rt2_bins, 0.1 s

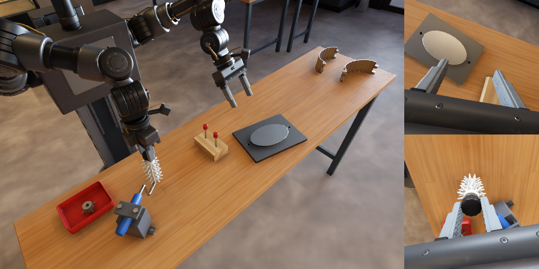R 571 -48 175, 0 0 -100, 99 11 0, 30. L 603 319 206, 58 6 -81, 11 -99 0, 75. Camera 1062 -208 747, -55 42 -72, 64 77 -5

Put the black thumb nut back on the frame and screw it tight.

0 128 128 127 128 128 109 209 128 128 128 128 128 128 81
